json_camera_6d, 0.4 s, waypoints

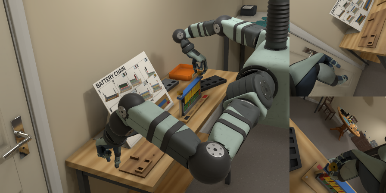R 270 -123 1779, 6 90 44, 87 16 -46, 22, tips 13 22 105, 20 57 106, 5 55 105, -9 34 55. L -96 192 1069, 7 90 43, 64 29 -71, 16, tips 13 -19 105, 13 -60 105, 5 -36 62, -9 -34 55. Base. Camera 1623, -7 -90 -43
{"right": {"position": [0.270, -0.123, 1.779], "rotation": [0.487, -0.410, 0.771, 0.871, 0.163, -0.464], "gripper": 0.022, "thumb": [0.013, 0.022, 0.105], "index": [0.020, 0.057, 0.106], "middle": [0.005, 0.055, 0.105], "ring": [-0.009, 0.034, 0.055]}, "left": {"position": [-0.096, 0.192, 1.069], "rotation": [0.764, -0.327, 0.557, 0.642, 0.288, -0.711], "gripper": 0.016, "thumb": [0.013, -0.019, 0.105], "index": [0.013, -0.060, 0.105], "middle": [0.005, -0.036, 0.062], "ring": [-0.009, -0.034, 0.055]}, "base": [0.000, 0.000, 0.000]}

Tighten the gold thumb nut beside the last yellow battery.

{"right": {"position": [0.271, -0.123, 1.780], "rotation": [0.730, -0.337, 0.595, 0.681, 0.287, -0.673], "gripper": 0.005, "thumb": [0.014, 0.035, 0.101], "index": [0.019, 0.051, 0.104], "middle": [0.005, 0.052, 0.103], "ring": [-0.009, 0.034, 0.052]}, "left": {"position": [-0.096, 0.192, 1.069], "rotation": [0.764, -0.327, 0.557, 0.642, 0.288, -0.711], "gripper": 0.017, "thumb": [0.013, -0.019, 0.105], "index": [0.013, -0.059, 0.105], "middle": [0.006, -0.037, 0.062], "ring": [-0.009, -0.034, 0.054]}, "base": [0.000, 0.000, 0.000]}
